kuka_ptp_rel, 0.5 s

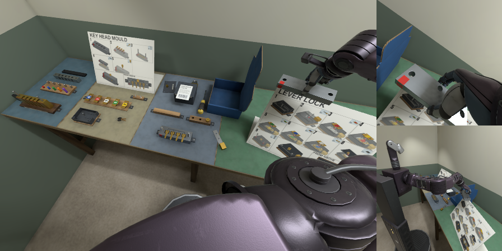R joints 61 113 -66 115 63 -68 72, 312 -548 329, 0 0 -100, 52 -86 0, 48, tips 12 12 105, 20 73 106, 5 73 106, -9 36 47, -18 35 43. Torso joints 793. Base. Head -21 58. Camera 113 -32 678, 50 -19 -85, -36 -93 0

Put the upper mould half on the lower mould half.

PTP_REL {A1 0.02, A2 0.10, A3 -0.10, A4 -0.16, A5 0.12, A6 0.22, A7 -0.19}
GRIP(33.4)
SET_base({forward 76.3, left 134.1, turn_left -10.99})
